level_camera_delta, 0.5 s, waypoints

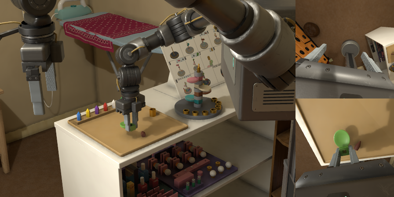R -89 847 1660, -1 100 0, 73 1 69, 26. L -221 388 907, 0 100 0, 2 0 100, 110. Camera 1688, -1 40 92, 100 3 0

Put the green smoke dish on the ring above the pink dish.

R634408624500504500476 L501499501500500500500
